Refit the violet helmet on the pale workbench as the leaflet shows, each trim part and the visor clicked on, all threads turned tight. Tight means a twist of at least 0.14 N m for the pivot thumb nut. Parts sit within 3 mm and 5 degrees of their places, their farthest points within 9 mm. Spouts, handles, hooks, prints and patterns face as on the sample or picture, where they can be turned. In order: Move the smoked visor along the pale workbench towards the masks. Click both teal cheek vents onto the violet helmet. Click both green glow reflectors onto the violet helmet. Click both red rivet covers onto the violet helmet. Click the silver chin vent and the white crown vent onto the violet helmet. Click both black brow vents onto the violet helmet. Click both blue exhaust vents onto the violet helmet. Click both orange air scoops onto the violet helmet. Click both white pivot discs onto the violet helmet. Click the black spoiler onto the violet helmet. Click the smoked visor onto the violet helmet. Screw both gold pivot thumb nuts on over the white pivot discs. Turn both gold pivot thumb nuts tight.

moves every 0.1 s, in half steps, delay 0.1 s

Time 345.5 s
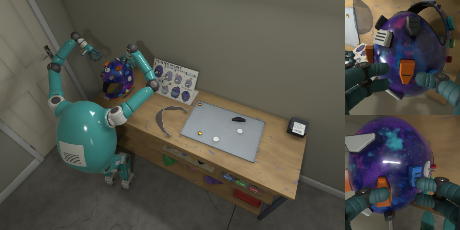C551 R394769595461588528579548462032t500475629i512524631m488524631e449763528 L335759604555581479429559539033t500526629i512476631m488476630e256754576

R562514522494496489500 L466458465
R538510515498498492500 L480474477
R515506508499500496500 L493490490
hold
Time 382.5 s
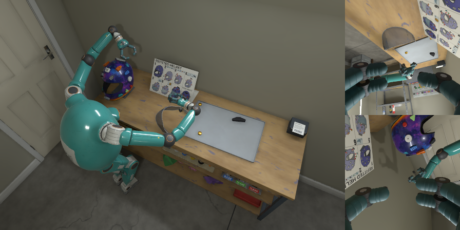C551 R485787525430503572433461436034t500474630i512525630m488525631e476786428 L409750595552570452579482559038t500528630i512473631m488473631e322746586

B505470482
B504472484
B504476486
B503479487
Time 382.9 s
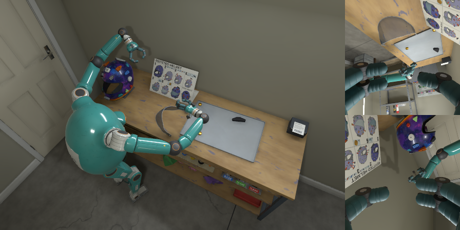C551 R499787510434503575430461440034t500474630i512525630m488525631e485786413 L427750584550570449582482555038t500528630i512473631m488473631e340746579

B503482489
B503485491
B502489494
B501493496
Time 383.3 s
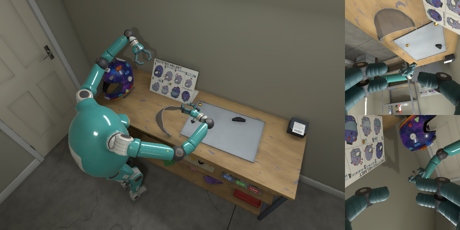C551 R507787501436503577428461442034t500474630i512525630m488525631e490786404 L437750577548570447583482552038t500528630i512473631m488473631e352746575

hold
B501498499
B503495497
B505491493
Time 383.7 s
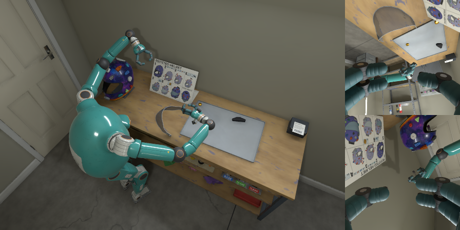C551 R508786499437503577428461442034t500474630i512525630m488525631e492786402 L438750576548570447584482552038t500528630i512473631m488473631e354746574

B508486490
B510482488
B512478485
B514475482
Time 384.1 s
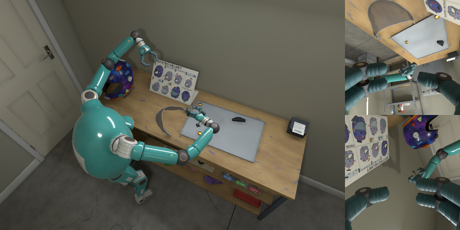C551 R515787494439503579426461444034t500474630i512525630m488525631e496786396 L448750572547570446585482550038t500528630i512473631m488473631e364746572

B516472480
B518469479
B519467477
B520465476
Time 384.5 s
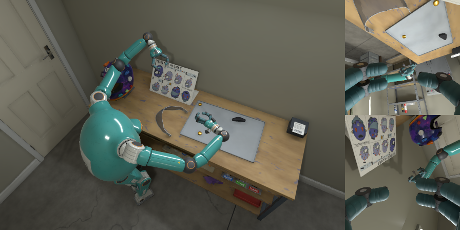C551 R534787478445503583423461450034t500474630i512525630m488525631e506786384 L472750561543570443588482544038t500528630i512473631m488473631e384746567

B521463475
B521462474
B521462473
B521462473
